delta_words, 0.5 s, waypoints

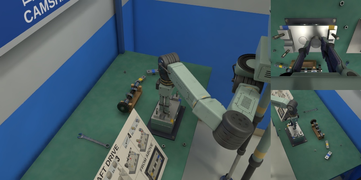R 119 824 806, 0 100 0, -38 0 -93, 33. Base. Camera 945, -2 67 74, 100 3 0

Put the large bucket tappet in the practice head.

R down 18 tipaway 0 close 9 B500500500
